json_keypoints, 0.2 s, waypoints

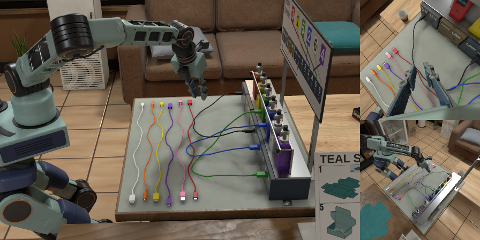R 554 -158 910, 37 21 -91, 51 -86 0, 24. Base. Camera -139 -1312 1623, 40 75 -52, 87 -49 -3
{"arm": {"points": [510.3, -183.6, 1018.8, 543.1, -139.0, 910.2, 565.4, -176.7, 910.2]}, "base": [0.0, 0.0, 0.000]}

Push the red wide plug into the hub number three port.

{"arm": {"points": [532.5, -141.7, 1000.8, 555.3, -91.2, 892.2, 584.9, -123.5, 892.2]}, "base": [0.1, -0.1, 0.000]}
